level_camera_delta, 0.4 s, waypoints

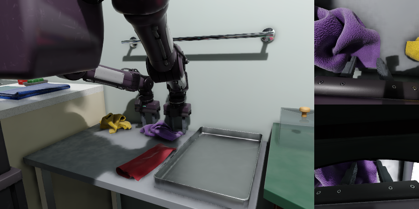R 78 366 971, 3 100 6, 90 0 -44, 45. L -51 366 1052, 6 99 11, -89 0 45, 46. Base. Camera 1104, -1 25 97, 100 4 0

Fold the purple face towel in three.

R500501500500500500501 L499500499 B500500500
